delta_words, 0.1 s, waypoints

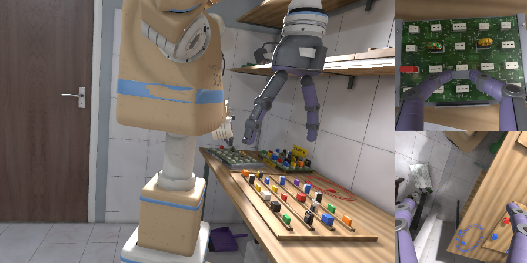R 147 65 384, 0 100 0, 86 0 51, 126, tips 0 -74 146, 0 74 147. L 213 305 1334, 47 86 20, 39 0 -92, 19, tips 0 18 145, 0 -18 146. Base. Camera 1204, 2 19 98, 99 -11 0

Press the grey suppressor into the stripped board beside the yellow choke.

R near 1t500500500i500500500 L right 13 down 14 away 5 tipaway 0 close 15t500474487i500536480 B500500500
